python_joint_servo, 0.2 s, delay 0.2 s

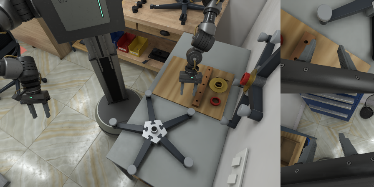R joints 101 30 -147 144 -70 -63 38, 412 -333 173, 55 -13 -82, -23 -97 0, 56. L joints 62 75 -94 113 -36 -22 -88, 460 422 100, 42 -17 -89, -39 -92 0, 54. Torso joints 915. Camera 896 90 884, -54 9 -83, 25 97 -7
right.servo_j([1.757, 0.516, -2.562, 2.508, -1.228, -1.097, 0.658])
right.gripper.move(0.056)
left.servo_j([1.087, 1.300, -1.639, 1.973, -0.621, -0.377, -1.537])
left.gripper.move(0.054)
torso.move(0.915)

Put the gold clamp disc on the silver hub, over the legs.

left.servo_j([1.009, 1.399, -1.634, 1.972, -0.509, -0.497, -1.370])
left.gripper.move(0.070)
